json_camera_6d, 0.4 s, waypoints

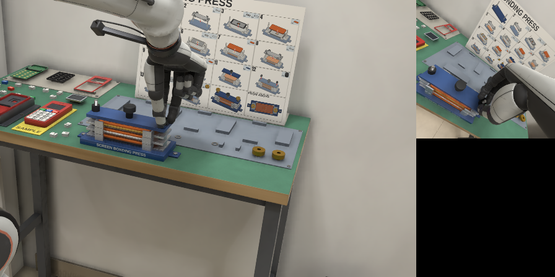R -95 -49 1098, -8 90 44, 28 -40 87, 9, tips 21 50 176, 34 80 178, 9 79 178, -15 61 80, -32 59 73. Base. Camera 523, 9 -90 -43
{"arm": {"position": [-0.095, -0.049, 1.098], "rotation": [-0.958, -0.189, 0.216, 0.276, -0.400, 0.874], "gripper": 0.009, "thumb": [0.021, 0.050, 0.176], "index": [0.034, 0.080, 0.178], "middle": [0.009, 0.079, 0.178], "ring": [-0.015, 0.061, 0.080], "little": [-0.032, 0.059, 0.073]}, "base": [0.000, 0.000, 0.000]}

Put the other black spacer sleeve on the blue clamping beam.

{"arm": {"position": [-0.095, -0.048, 1.098], "rotation": [-0.958, -0.188, 0.216, 0.275, -0.400, 0.874], "gripper": 0.027, "thumb": [0.022, 0.040, 0.177], "index": [0.034, 0.091, 0.178], "middle": [0.009, 0.089, 0.178], "ring": [-0.015, 0.059, 0.086], "little": [-0.031, 0.058, 0.078]}, "base": [0.000, 0.000, 0.000]}
